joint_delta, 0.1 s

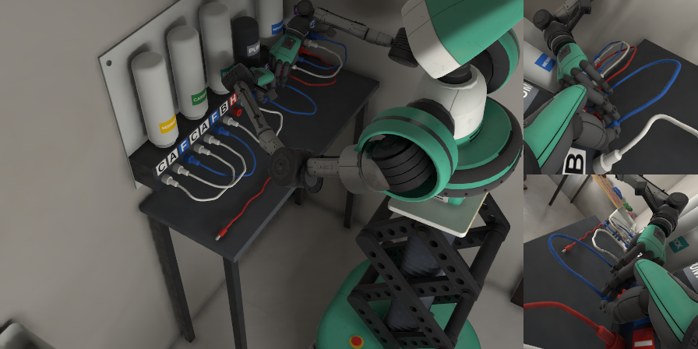R joints 54 30 -31 63 91 -89 -86, 567 -179 136, 12 22 -97, -13 97 21, 5, tips 17 35 125, 24 55 126, 6 55 126, -10 43 56, -22 42 51. L joints 58 4 -41 60 73 -70 -62, 569 -87 134, 12 -21 -97, 2 98 -21, 6, tips 15 -36 124, 24 -56 126, 6 -58 125, -10 -43 56, -22 -42 51. Torso joints 294. Base. Camera -204 1028 1241, 40 -56 -73, -83 -55 -3

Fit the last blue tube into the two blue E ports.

R505497499488499499493495t501522492i498488495m499489494r500499500l500500500 L502499501494501501496494t502480492i497511496m500509496r500501500l500500500 B500500500
